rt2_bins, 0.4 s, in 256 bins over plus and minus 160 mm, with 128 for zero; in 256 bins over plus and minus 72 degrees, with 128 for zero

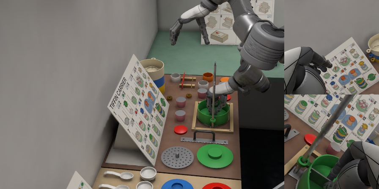R 556 16 42, 13 0 -99, 99 1 13, 0, tips 17 41 134, 18 59 136, 7 48 68, -11 47 60. L 650 63 396, 0 0 -100, -100 0 0, 104, tips 9 10 133, 25 -112 135, 6 -113 135, -11 -113 131. Base. Camera 539 1319 950, 21 -82 -53, -98 -20 -7

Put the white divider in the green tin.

0 128 128 140 128 128 128 239 127 120 128 127 136 128 128 127 131 128 127 132 128 128 128 128 128 128 0 128 128 128 128 128 128 128 128 128 128 128 128 128 128 128
